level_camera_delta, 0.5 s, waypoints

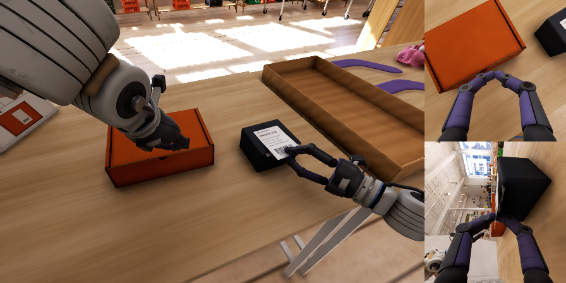R 185 364 335, -73 7 69, 5 100 -5, 0, tips 0 -6 145, 0 7 146. L -91 312 308, 8 87 49, 99 0 -15, 0, tips 0 7 145, 0 -6 146. Base. Head 9 44. Camera 448, 0 70 72, 100 0 0

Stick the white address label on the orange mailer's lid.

R506451486500502500500t500505497i500491496 L500500500t500497499i500504498 B500500500 E497499
